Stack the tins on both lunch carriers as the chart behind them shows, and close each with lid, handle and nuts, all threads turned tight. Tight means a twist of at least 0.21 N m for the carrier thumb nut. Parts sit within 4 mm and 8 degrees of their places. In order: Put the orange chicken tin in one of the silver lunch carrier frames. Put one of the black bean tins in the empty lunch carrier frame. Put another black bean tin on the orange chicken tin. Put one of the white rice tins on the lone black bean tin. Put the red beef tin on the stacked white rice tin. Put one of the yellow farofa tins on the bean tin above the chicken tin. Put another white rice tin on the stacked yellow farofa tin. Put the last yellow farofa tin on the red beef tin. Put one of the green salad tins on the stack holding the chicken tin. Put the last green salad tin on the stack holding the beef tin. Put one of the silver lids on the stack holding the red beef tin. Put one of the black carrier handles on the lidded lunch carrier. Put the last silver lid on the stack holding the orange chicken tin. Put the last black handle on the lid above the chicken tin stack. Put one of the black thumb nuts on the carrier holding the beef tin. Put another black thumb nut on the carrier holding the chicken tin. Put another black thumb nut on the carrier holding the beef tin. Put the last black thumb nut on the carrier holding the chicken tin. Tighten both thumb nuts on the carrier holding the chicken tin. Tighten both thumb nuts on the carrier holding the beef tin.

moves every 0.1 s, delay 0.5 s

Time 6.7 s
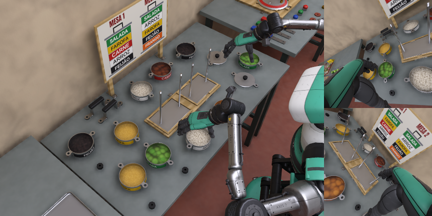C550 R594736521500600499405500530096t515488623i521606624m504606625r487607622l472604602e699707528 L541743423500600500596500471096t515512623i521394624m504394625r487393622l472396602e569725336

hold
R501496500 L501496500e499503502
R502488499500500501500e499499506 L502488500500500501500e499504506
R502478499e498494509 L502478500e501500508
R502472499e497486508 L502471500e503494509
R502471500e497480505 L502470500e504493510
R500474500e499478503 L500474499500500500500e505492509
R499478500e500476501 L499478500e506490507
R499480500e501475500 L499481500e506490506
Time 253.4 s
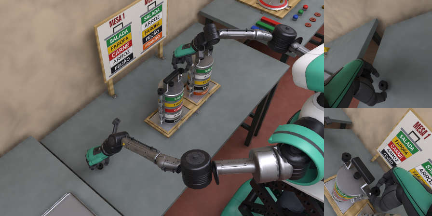C550 R529735500500600500405500530010t515529624i515564625m507545563r489542556l478542551e633706516 L443791416500600500600500504026t515482625i515425625m506456574r490460566l479461560e536720371

L501504500
hold
L500500500500499500500
hold
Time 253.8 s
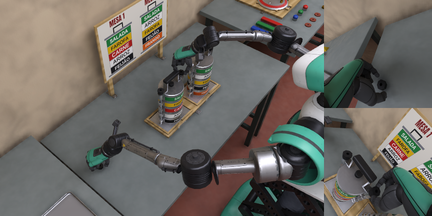C550 R529738500500600500405500530010t515529624i515564625m507545563r489542556l478542551e633708516 L443793416500600500600500504026t515482625i515425625m506456574r490460566l479461560e536721372

hold
R500501500 Lt500496500i500503500
R500502500500501500500 L500501500500501500500t500494500i500509500
R500502500500508500500 Lt500494500i500511500
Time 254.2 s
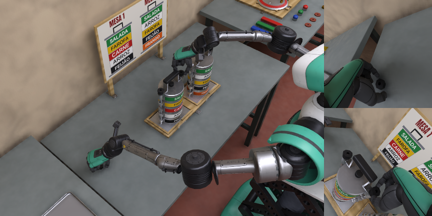C550 R529738500500600500405500530010t515529624i515564625m507545563r489542556l478542551e633708516 L443795416500600500600500504026t515482625i515425625m506456574r490460566l479461560e536722372

R500501500500514500500 Lt500494500i500506500
R500501500500518500500 Lt500495500i500504500
R500501500500519500500 Lt500497499i500503499
R500501500500519500500 Lt501492498i501510498m500500498r500500499l500499499
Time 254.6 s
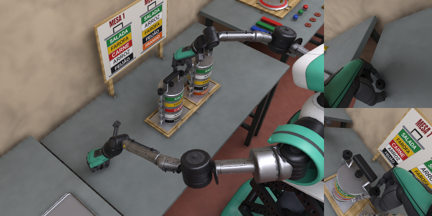C550 R529739500500600500405500530011t515529624i515564625m507545563r489542556l478542551e633708516 L443795416500600500600500504023t515480625i515426626m506456574r490460566l479461560e536722372

R500501500500519499500 Lt501486496i502516495m500500497r500500497l501500497
R500501500500519499500 Lt502483495i503517494m500500497l501500497
R500501500500519499500e489493489 Lt501484495i502515495m500500497r500500497l501499497
R500501501500519500500 Lt501486496i502514496m500500497r500500497l501500497
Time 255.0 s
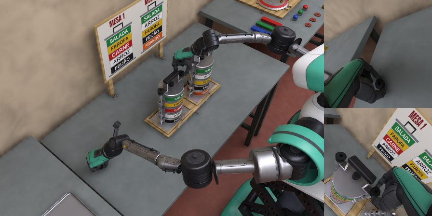C550 R529739500500600500412500548010t514529624i515564625m507545563r489542556l478542551e632707515 L443795416500600500600500503013t515473625i515434626m506456574r490460566l479461560e536722373

R500501501500519500500 Lm500500497r500500497l500500498
R500501501500519499500 L500499500t501485496m500500497r500500497l500500498
R500502500500518499500 Lt501487496m500500497r500500497l500500498
R500501500500512500500 Lt501488497i502512496m500500497l500499498
